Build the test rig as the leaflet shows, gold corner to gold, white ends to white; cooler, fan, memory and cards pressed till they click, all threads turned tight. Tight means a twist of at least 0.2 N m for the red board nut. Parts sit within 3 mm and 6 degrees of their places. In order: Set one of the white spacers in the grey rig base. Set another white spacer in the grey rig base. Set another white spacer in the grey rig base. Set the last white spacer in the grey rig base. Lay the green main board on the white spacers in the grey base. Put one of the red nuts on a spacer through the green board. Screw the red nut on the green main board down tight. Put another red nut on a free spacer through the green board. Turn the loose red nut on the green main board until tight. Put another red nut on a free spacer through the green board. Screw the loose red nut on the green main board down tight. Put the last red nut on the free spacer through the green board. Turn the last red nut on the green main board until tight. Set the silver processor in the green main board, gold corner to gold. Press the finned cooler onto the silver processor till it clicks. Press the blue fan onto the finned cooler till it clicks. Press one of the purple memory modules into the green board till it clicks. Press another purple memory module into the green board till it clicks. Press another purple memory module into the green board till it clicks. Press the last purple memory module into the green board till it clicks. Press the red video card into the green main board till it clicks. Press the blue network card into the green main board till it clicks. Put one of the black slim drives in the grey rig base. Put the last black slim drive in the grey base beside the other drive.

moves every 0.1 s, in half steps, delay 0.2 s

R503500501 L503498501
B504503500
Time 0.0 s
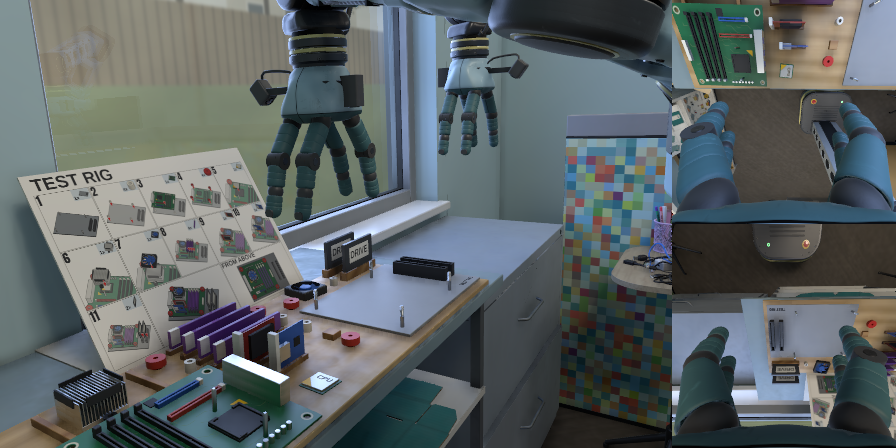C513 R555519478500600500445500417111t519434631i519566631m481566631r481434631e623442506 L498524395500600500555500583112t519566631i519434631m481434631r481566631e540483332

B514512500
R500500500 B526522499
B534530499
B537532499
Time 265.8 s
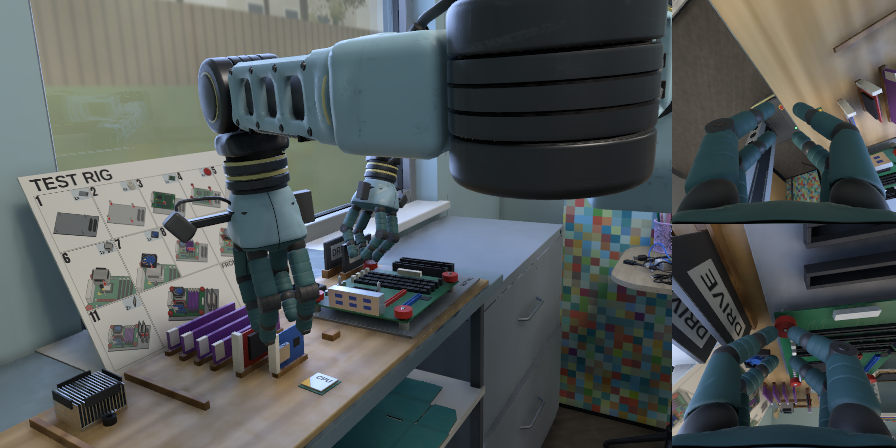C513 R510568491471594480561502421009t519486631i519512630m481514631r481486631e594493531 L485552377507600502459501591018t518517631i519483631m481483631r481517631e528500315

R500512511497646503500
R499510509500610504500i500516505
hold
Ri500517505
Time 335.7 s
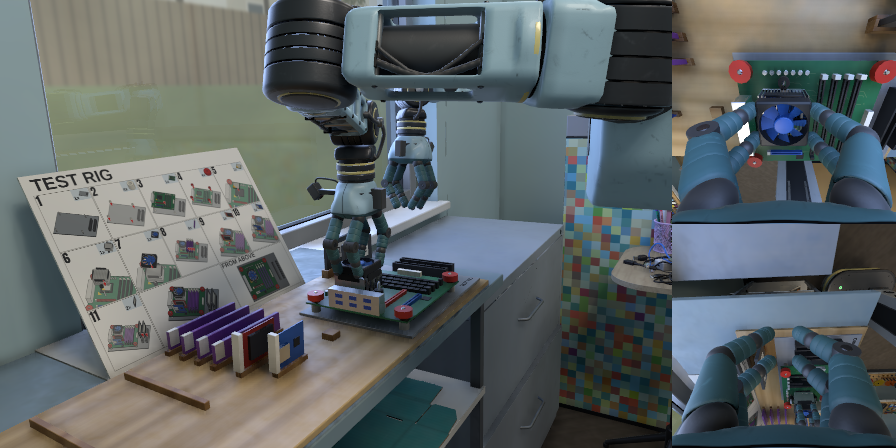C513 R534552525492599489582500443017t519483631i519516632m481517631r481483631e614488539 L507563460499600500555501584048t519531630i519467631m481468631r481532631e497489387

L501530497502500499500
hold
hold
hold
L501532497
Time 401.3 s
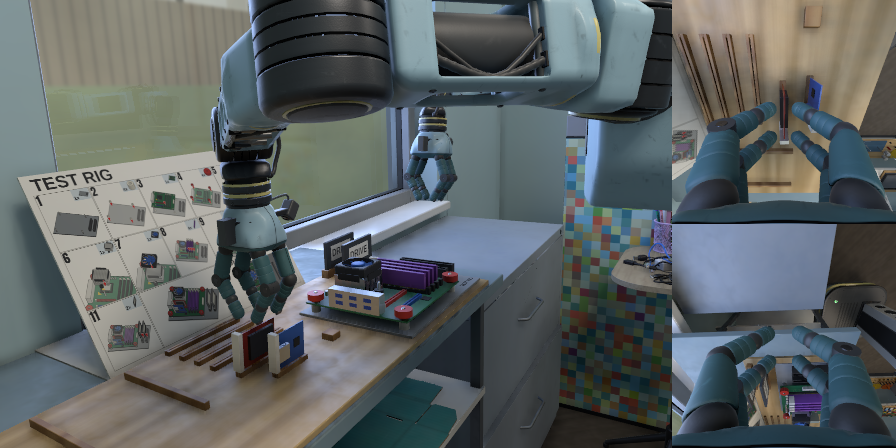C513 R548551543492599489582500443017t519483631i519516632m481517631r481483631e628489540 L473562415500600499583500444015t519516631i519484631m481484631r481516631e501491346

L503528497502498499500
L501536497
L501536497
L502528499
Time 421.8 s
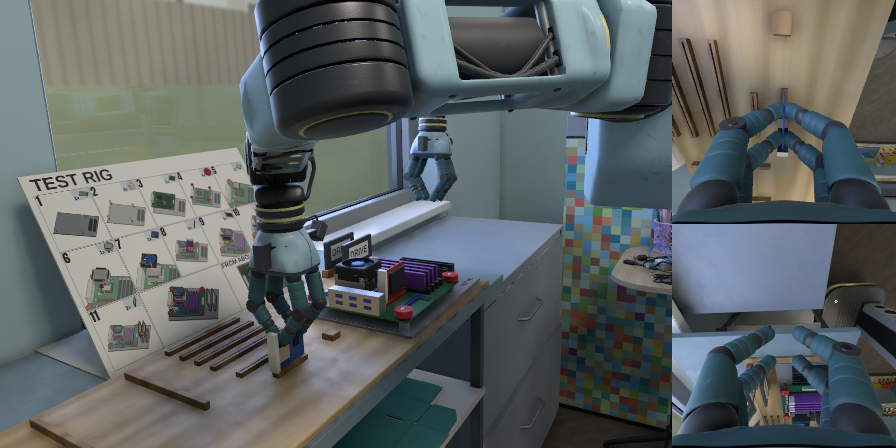C513 R548551543493599489582500443017t519483631i519516632m481517631r481483631e628489540 L483570412500600500585500448000t519505630i519495630m481493631r481505630e503493341

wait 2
L502482499
L502460499
L502424499
L505396502
L520388516
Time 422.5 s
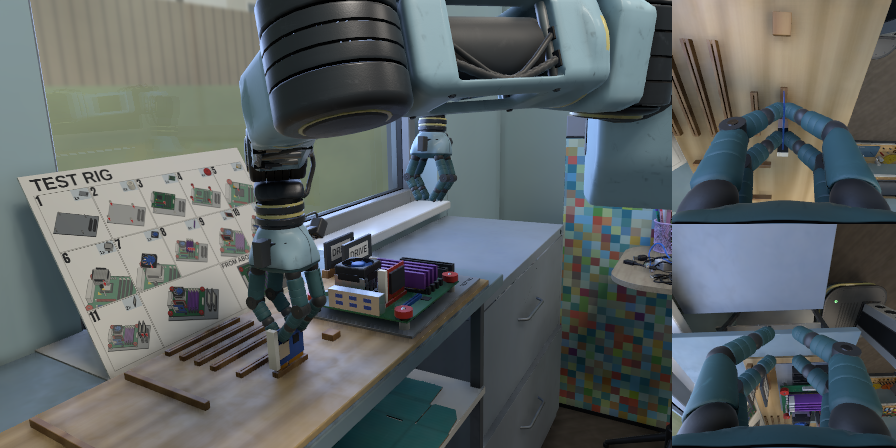C513 R548551543493599489582500443017t519483631i519516632m481517631r481483631e628489540 L483564412500600500585500448000t519505629i519495630m481493631r481505630e504492340

L539396531500500500500
L566426555501500502500t500466471i500546445r500455446e484470535
L589458573e475470556
L603482585501500502500
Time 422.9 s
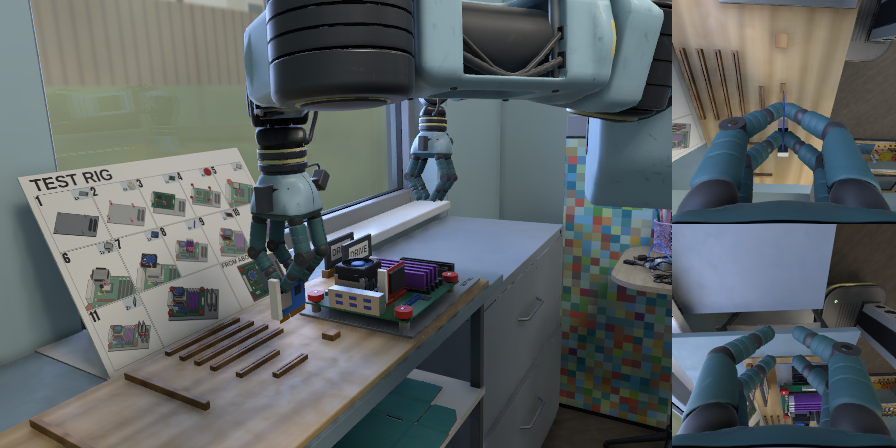C513 R548551543493599489582500443017t519483631i519516632m481517631r481483631e628489540 L486549415500600500586501448000t519505629i519495630m481493631r481505630e503487341

L608494587503500501500
L610498588503500501500
L610500588503500501500
L611504590503500501500
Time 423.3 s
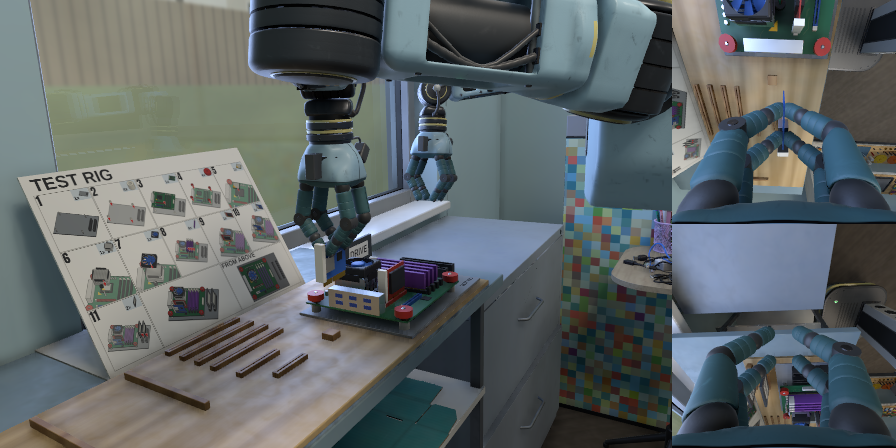C513 R548551543493599489582500443017t519483631i519516632m481517631r481483631e628489540 L505545431498600501585502448000t519505629i519495630m481493631r481505630e499483354

L608514587503500501500e489488624
L591542573e495504613
L568568554e497518588
L541576531
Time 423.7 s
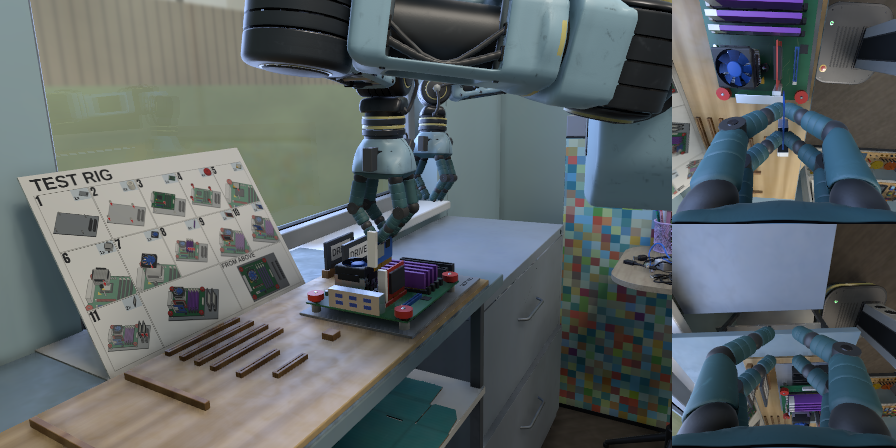C513 R548551544493599489582500443017t519483631i519516632m481517631r481483631e628489540 L520547444496600501585504448000t519505629i519495630m481493631r481505630e496482374

L521566513
L508542503
hold
hold
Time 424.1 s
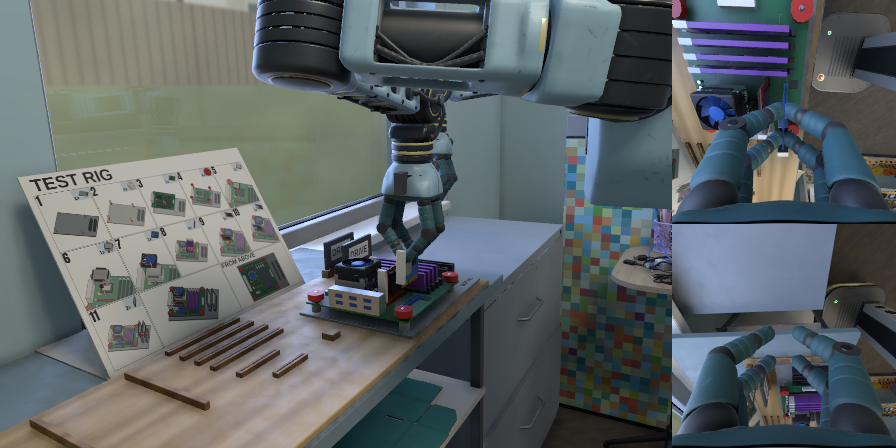C513 R548551544492599489582500443017t519483631i519516632m481517631r481483631e628489540 L527558449497600501586504448000t519505629i519495630m481493631r481505630e496486381

L501502497
hold
Lt500467472m500548443
hold
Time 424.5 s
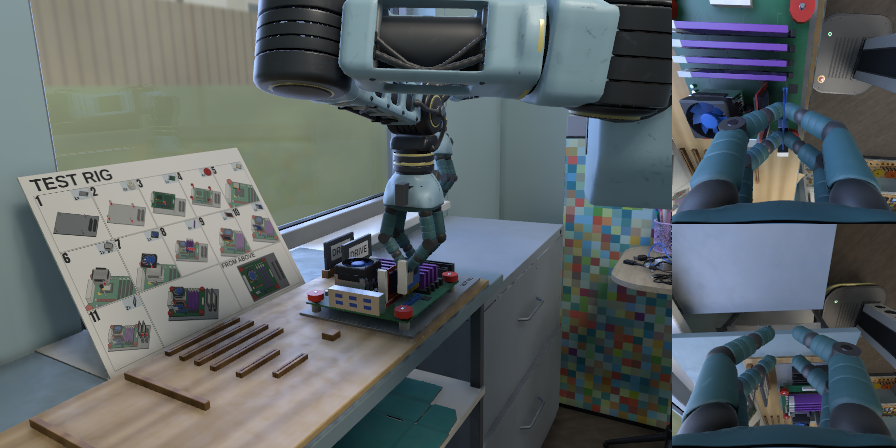C513 R548551544492599489582500443017t519483631i519516632m481517631r481483631e628489540 L527560449497600502586504448000t519505629i519495630m481493631r481505630e496486381

hold
hold
L498500496
hold
hold
L501498497
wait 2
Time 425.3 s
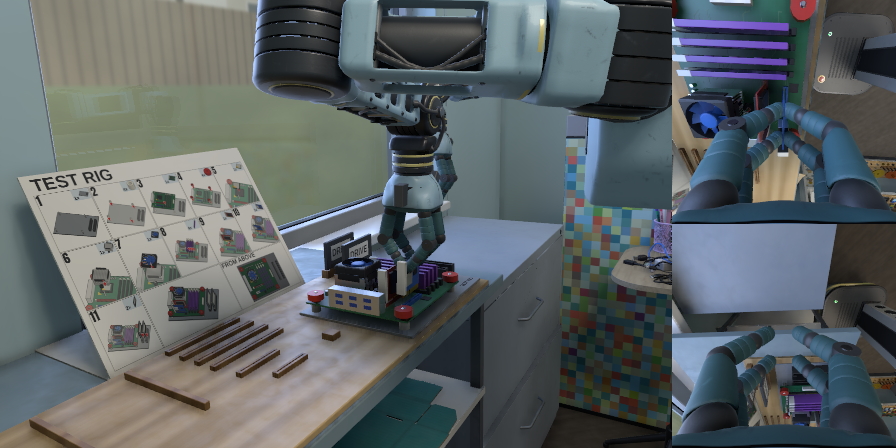C513 R548551544492599489582500443017t519483631i519516632m481517631r481483631e628489540 L527560449497600502586504448000t519505629i519495630m481493631r481505630e496486381

L501500497
L501504497
L501508497501500502500
L499510498
L499510498499500503500
L501510497
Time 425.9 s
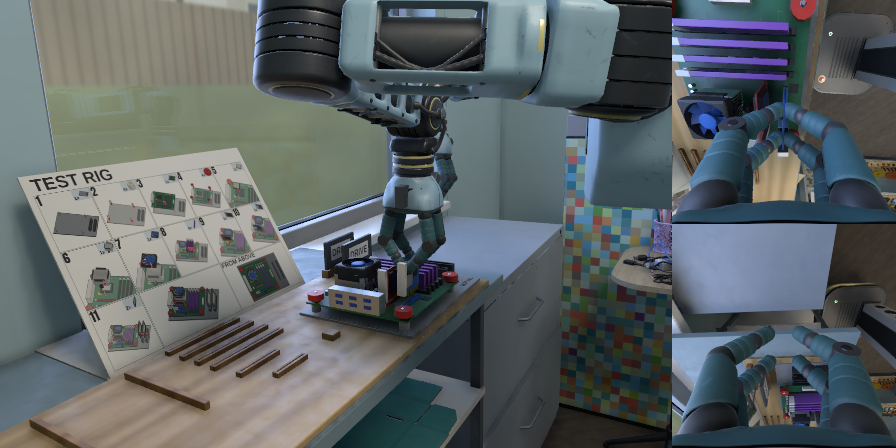C513 R548551544492599489582500443017t519483631i519516632m481517631r481483631e628489540 L526561449496600502585504448000t519505629i519495630m481493631r481505630e496487381

L501510497
L501512497
L501512497
L501500497t500467473r500455445
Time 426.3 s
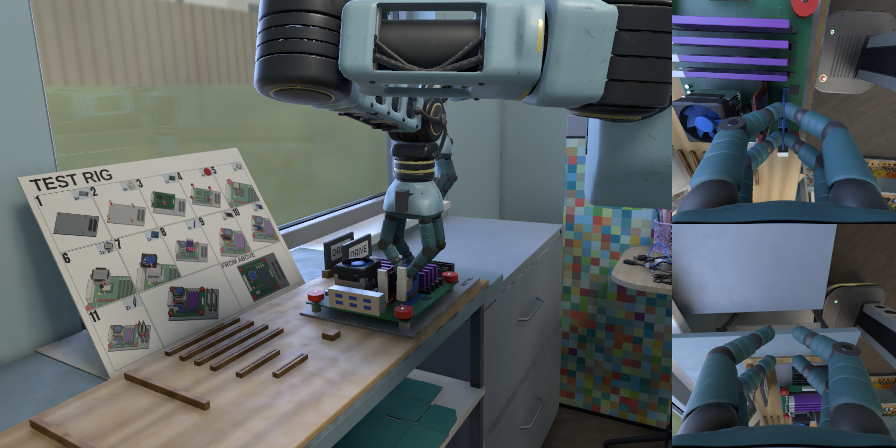C513 R548551544492599489582500443017t519483631i519516632m481517631r481483631e628489540 L526562449496600501585505448000t519505629i519495630m481493631r481505630e496487382

hold
hold
hold
hold
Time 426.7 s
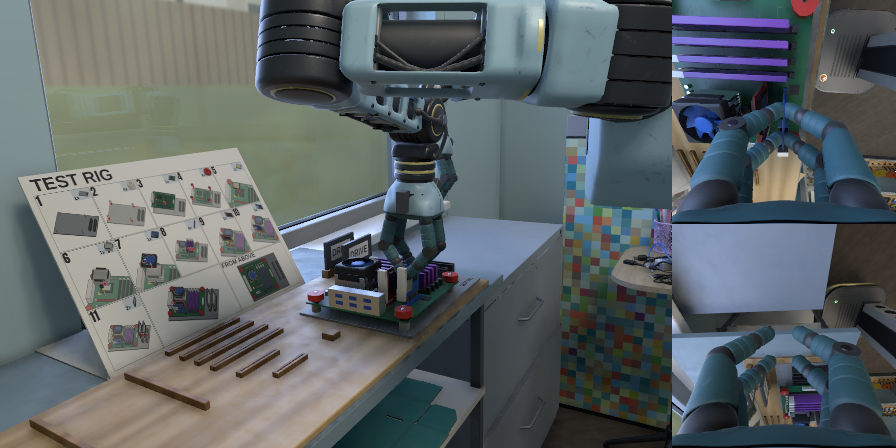C513 R548551544492599489582500443017t519483631i519516632m481517631r481483631e628489540 L526562449495600501585505448000t519505629i519495630m481493631r481505630e496487382

hold
L499496498
L499492498
hold
L501494497
hold
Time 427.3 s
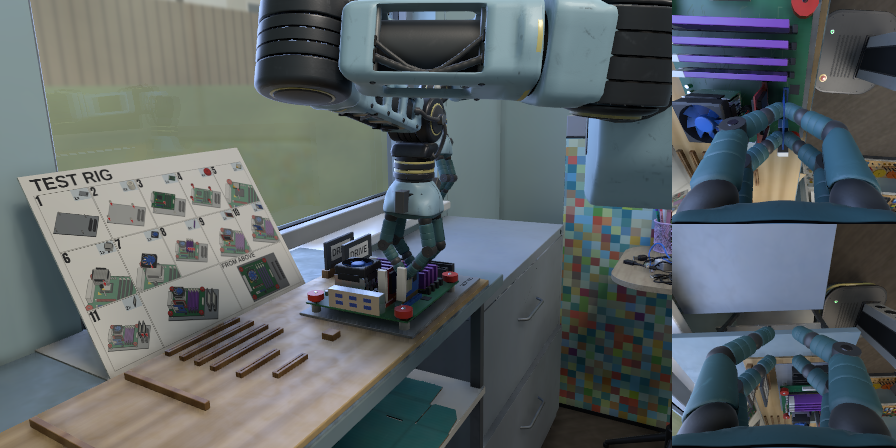C513 R548551544492599489582500443017t519483631i519516632m481517631r481483631e628489540 L526562449496600501585505448000t519505629i519495630m481493631r481505630e496487382

hold
hold
L502500499498502496500
L503502501494502492500
L505506502494502490500
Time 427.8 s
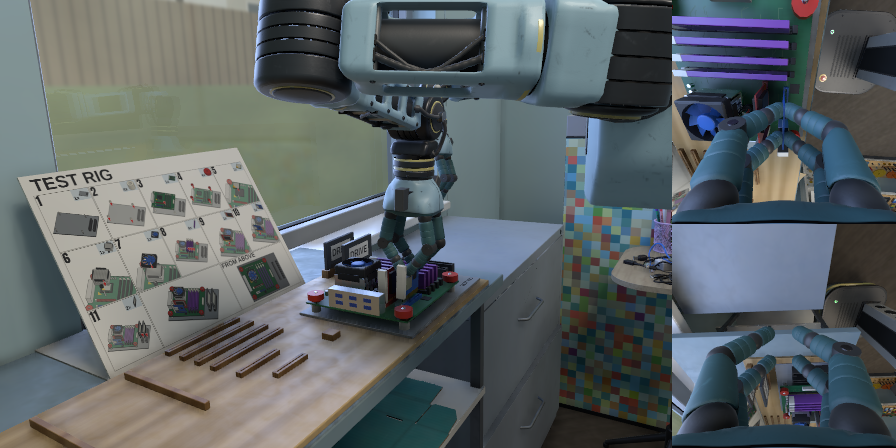C513 R548551544492599489582500443017t519483631i519516632m481517631r481483631e628489540 L526561449496600501585504448000t519505629i519495630m481493631r481505630e496487382

L503510501t500467474i500546444m500547442
L502510499497500497500
L501510497
L501498497500500500500
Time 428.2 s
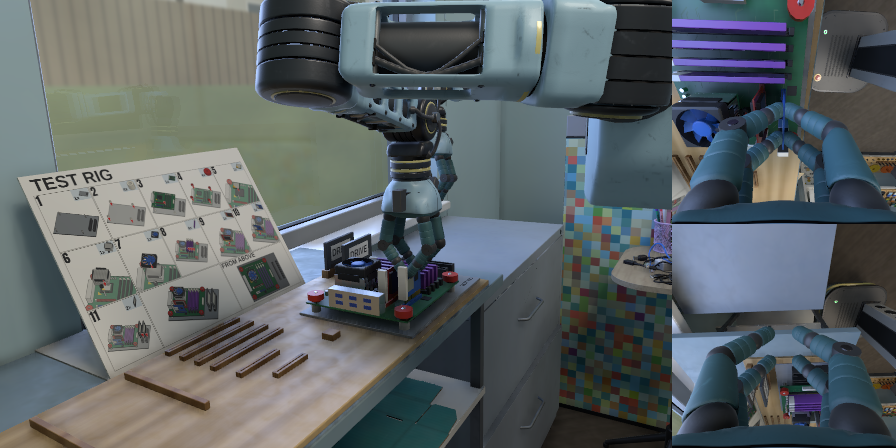C513 R548551544492599489582500443017t519483631i519516632m481517631r481483631e628489540 L527562450500600498585499447000t519505629i519495630m481493631r481505630e496488383

hold
hold
hold
hold
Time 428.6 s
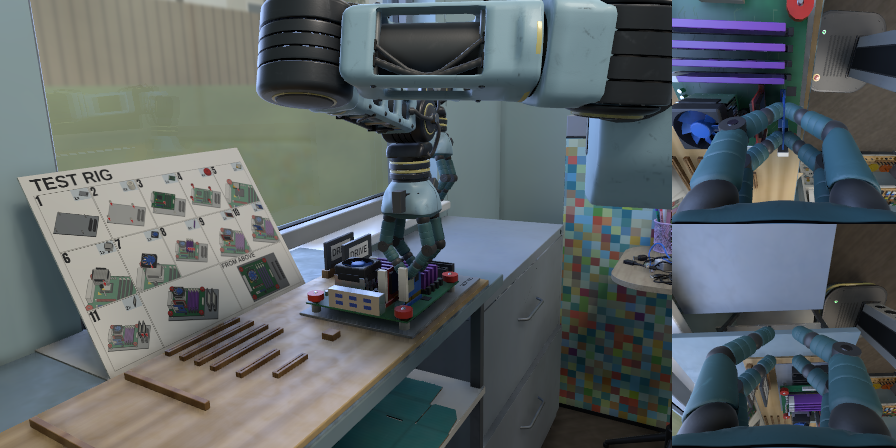C513 R548551544492599489582500443017t519483631i519516632m481517631r481483631e628489540 L527562450501600498585499447000t519505630i519495630m481493631r481505630e496488383

L501500497
L501498497
L501494497
L501490497
hold
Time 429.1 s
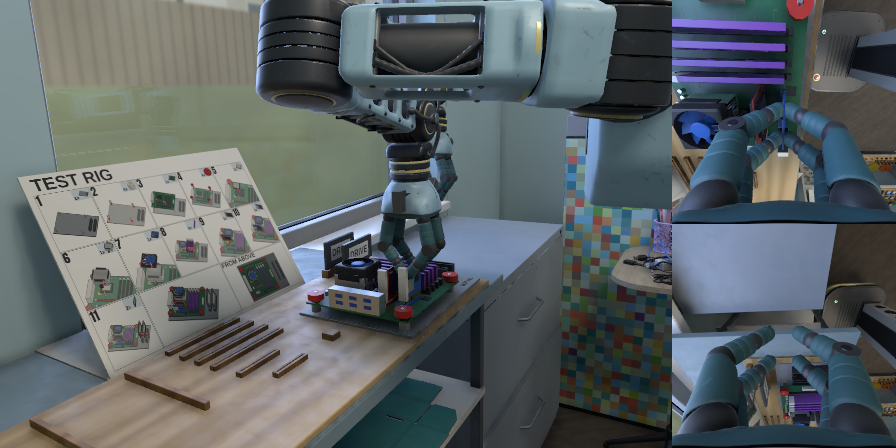C513 R548551544492599489582500443017t519483631i519516632m481517631r481483631e628489540 L527562450500600498585499447000t519505630i519495630m481493631r481505630e496488383

hold
hold
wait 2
L498502496498500501500t500468475m500547441r500455444
L498506494
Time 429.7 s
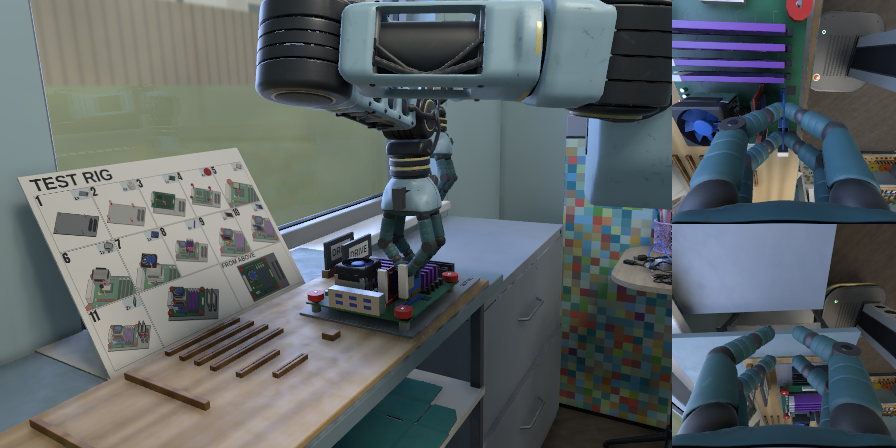C513 R548551544492599489582500443017t519483631i519516632m481517631r481483631e628489540 L527561449500600498585499447000t519505630i519495630m481493631r481505630e496488383

L498508494
L498510494
L498510496
L499510498
